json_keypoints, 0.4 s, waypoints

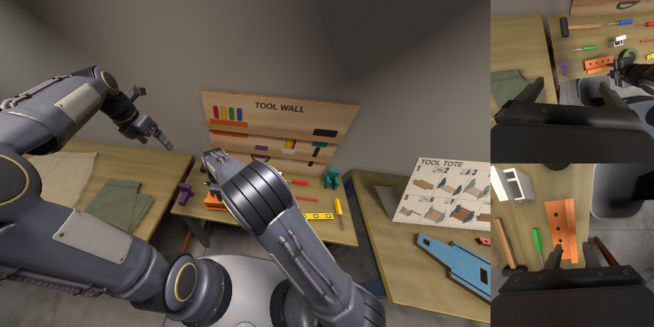R 394 180 920, 0 0 -100, -100 -8 0, 40. L 418 396 1161, 20 -15 -97, -21 -97 10, 110. Base. Camera 49 16 1548, 65 11 -76, 17 -99 0
{"right": {"points": [394.7, 180.0, 1039.8, 424.6, 182.4, 919.7, 364.4, 177.5, 919.9]}, "left": {"points": [393.7, 413.7, 1277.3, 404.3, 333.0, 1167.8, 431.7, 459.4, 1154.4]}, "base": [0.0, 0.0, 0.000]}

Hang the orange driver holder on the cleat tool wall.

{"right": {"points": [395.1, 181.0, 959.4, 425.7, 183.3, 839.5, 365.5, 178.4, 839.3]}, "left": {"points": [393.3, 413.7, 1277.1, 403.9, 333.0, 1167.6, 431.3, 459.4, 1154.3]}, "base": [-0.2, -0.1, 0.000]}
